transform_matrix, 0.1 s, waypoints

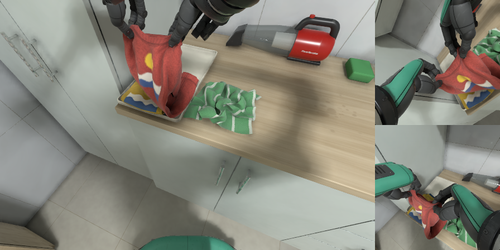R 485 28 1106, 8 55 -83, 98 -18 -2, 0, tips 16 44 122, 24 57 125, 6 55 123, -11 43 56, -22 42 51. L 521 123 1107, 28 11 -95, -83 53 -18, 0, tips 17 -45 123, 24 -62 124, 6 -55 125, -10 -43 56, -22 -42 51. Base. Head 0 46. Camera 131 0 1293, 60 0 -80, 0 -100 0
right matrix: 0.157 0.984 0.084 0.485 0.815 -0.177 0.552 0.028 0.558 -0.019 -0.829 1.106; gripper: 0.000; thumb: 0.016 0.044 0.122; index: 0.024 0.057 0.125; middle: 0.006 0.055 0.123; ring: -0.011 0.043 0.056; little: -0.022 0.042 0.051
left matrix: -0.484 -0.827 0.285 0.521 -0.840 0.530 0.113 0.123 -0.244 -0.185 -0.952 1.107; gripper: 0.000; thumb: 0.017 -0.045 0.123; index: 0.024 -0.062 0.124; middle: 0.006 -0.055 0.125; ring: -0.010 -0.043 0.056; little: -0.022 -0.042 0.051
base: 0.000 0.000 0.000
head: 0.001 0.801

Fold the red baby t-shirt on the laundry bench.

right matrix: 0.145 0.986 0.086 0.472 0.819 -0.168 0.549 0.022 0.555 -0.009 -0.832 1.109; thumb: 0.017 0.055 0.117; index: 0.022 0.049 0.122; middle: 0.005 0.050 0.121; ring: -0.010 0.043 0.056
left matrix: -0.480 -0.834 0.273 0.509 -0.840 0.526 0.129 0.118 -0.252 -0.167 -0.953 1.109; thumb: 0.017 -0.059 0.116; index: 0.022 -0.058 0.123; middle: 0.006 -0.045 0.120; ring: -0.010 -0.043 0.057; little: -0.021 -0.041 0.052
base: 0.001 0.001 0.000
head: 0.009 0.800
